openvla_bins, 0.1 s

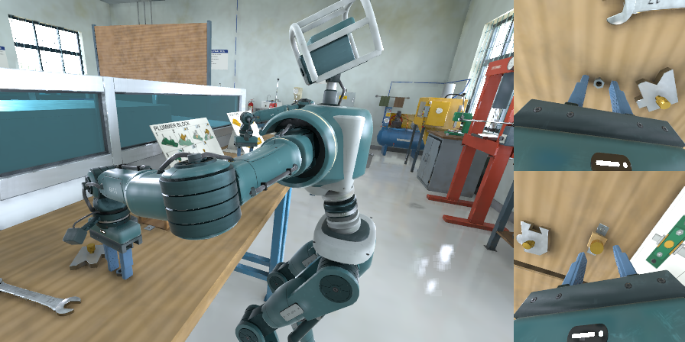R -63 -58 1246, -7 95 31, -95 3 -31, 49. L -308 220 548, -5 95 30, -88 -18 44, 39. Base. Camera 412, 6 -95 -31

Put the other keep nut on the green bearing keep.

128 128 128 128 128 128 114 128 128 128 128 128 128 0 128 128 128
